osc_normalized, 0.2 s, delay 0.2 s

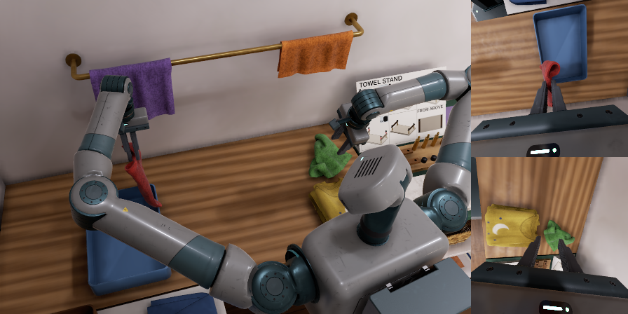R 484 -248 1071, 34 -6 -94, 93 -16 34, 46. L 672 389 1121, 0 0 -100, 18 98 0, 11. Base. Camera -296 489 2099, 62 -29 -73, -42 -91 0

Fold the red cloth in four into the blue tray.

[0.000, 0.000, 0.000, 0.000, 0.000, 0.000, 0.28, 0.003, 0.007, -0.099, 0.000, 0.000, 0.000, 0.88, 0.000, 0.000, 0.000]
